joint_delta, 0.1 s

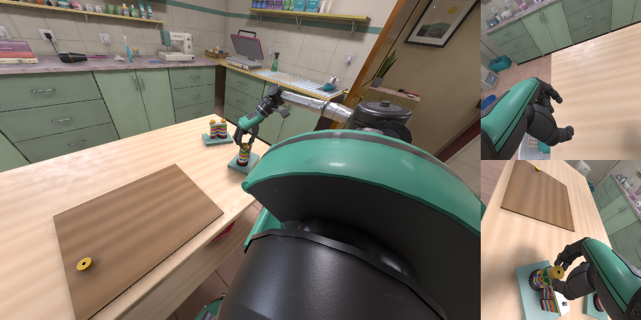R joints 88 108 -89 81 131 -76 -83, 318 -595 925, -1 0 -100, 66 75 -1, 20, tips 14 30 124, 24 66 125, 6 65 124, -10 40 62, -20 39 56. L joints 83 76 -67 106 81 -60 35, 549 303 1001, 0 -26 -97, -100 0 0, 31, tips 15 -15 124, 15 -79 125, 6 -44 74, -10 -40 66, -21 -39 60. Torso joints 232. Base. Head -61 36. Camera 102 -77 1294, 31 -71 -63, -87 -49 12

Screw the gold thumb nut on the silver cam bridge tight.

R455601510648448713771485t503514496i499493498m500495498r500500497l501501498 L500500500500500500500501m500500500r500500500l500500500 B500500500 E501500
